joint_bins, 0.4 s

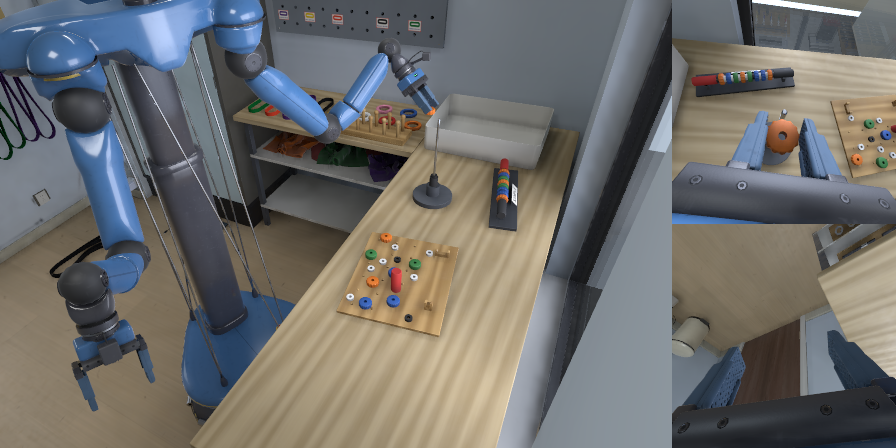R joints 23 20 110 0 -108 -23, 548 -417 241, 35 -15 -93, 3 99 -15, 94. L joints 81 33 102 43 -108 137, 310 725 355, 69 17 -71, 24 -97 0, 37. Torso joints 716. Base. Camera 1205 -366 1003, -62 47 -63, 64 77 -6

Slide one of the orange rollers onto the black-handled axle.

128 128 127 128 128 128 255 124 130 124 125 132 129 1 128 128 128 128
